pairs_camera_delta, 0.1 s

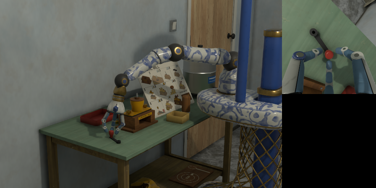R -146 181 2055, -20 98 3, -86 -19 48, 40, tips 0 -28 147, 25 14 147, -24 14 147. Base. Camera 750, 0 -97 -26

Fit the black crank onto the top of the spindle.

position x=+0 y=+8 z=+2 rotation rx=+0.0 ry=-0.1 rz=+0.1 grip=+1 thumb thumb_x=+0 thumb_y=+0 thumb_z=+0 index index_x=+0 index_y=+0 index_z=+0 middle middle_x=+0 middle_y=+0 middle_z=+0 | base forward=+0 left=+0 turn_left=+0.0
